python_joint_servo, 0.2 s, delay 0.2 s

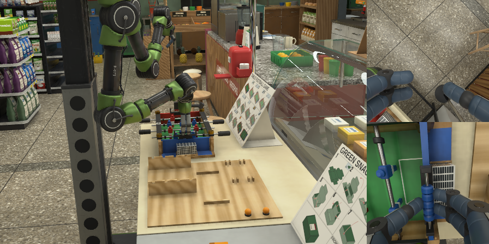R joints -23 -17 126 36 -92 119, 321 -46 914, -1 -1 -100, 3 -100 1, 9, tips 0 -13 144, 12 14 146, -12 13 147. L joints 65 27 121 2 -103 150, 266 706 1168, -22 26 -94, 76 65 0, 36, tips 0 27 129, 12 -26 130, -12 -26 131. Torso joints 688. Base. Camera 190 -1918 1559, 6 95 -31, 100 -8 -4
right.servo_j([-0.408, -0.288, 2.201, 0.635, -1.612, 2.082])
right.gripper.move(0.009)
right.move_thumb(0.000, -0.013, 0.144)
right.move_index(0.012, 0.014, 0.146)
right.move_middle(-0.012, 0.013, 0.147)
left.servo_j([1.129, 0.467, 2.104, 0.028, -1.800, 2.612])
left.gripper.move(0.036)
left.move_thumb(0.000, 0.027, 0.129)
left.move_index(0.012, -0.026, 0.130)
left.move_middle(-0.012, -0.026, 0.131)
torso.move(0.688)
base.move(0.000, 0.000, 0.000)

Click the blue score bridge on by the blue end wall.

right.servo_j([-0.411, -0.290, 2.182, 0.632, -1.596, 2.073])
right.gripper.move(0.000)
right.move_thumb(0.000, 0.011, 0.131)
right.move_index(0.012, -0.006, 0.137)
right.move_middle(-0.012, -0.010, 0.136)
left.move_middle(-0.012, -0.026, 0.130)
